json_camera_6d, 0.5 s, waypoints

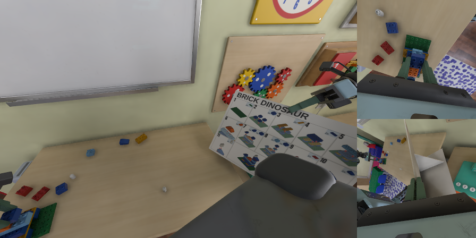R 400 -35 416, -72 46 52, 56 -6 83, 3. L -509 287 350, 1 76 65, 42 59 -69, 30. Base. Camera 563, 0 -76 -65
{"right": {"position": [0.400, -0.035, 0.416], "rotation": [-0.406, -0.888, 0.215, 0.559, -0.055, 0.828], "gripper": 0.003}, "left": {"position": [-0.509, 0.287, 0.350], "rotation": [0.908, -0.277, 0.314, 0.419, 0.585, -0.694], "gripper": 0.030}, "base": [0.000, 0.000, 0.000]}

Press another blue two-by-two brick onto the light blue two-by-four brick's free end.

{"right": {"position": [0.400, -0.035, 0.416], "rotation": [-0.404, -0.889, 0.217, 0.557, -0.051, 0.829], "gripper": 0.000}, "left": {"position": [-0.509, 0.303, 0.363], "rotation": [0.909, -0.276, 0.312, 0.416, 0.586, -0.695], "gripper": 0.000}, "base": [0.000, 0.000, 0.000]}
